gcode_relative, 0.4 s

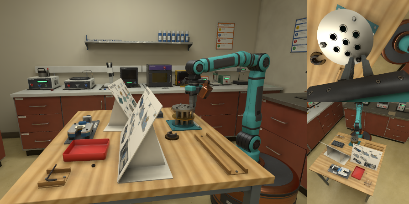R 514 313 986, 0 0 -100, -58 -81 0, 21. Base. Camera 587 1414 1262, 15 -96 -23, -99 -15 0

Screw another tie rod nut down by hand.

G91 G1 X-0.5 Y0.2 Z0.0 A0.1 B0.0 C7.1 S0.9
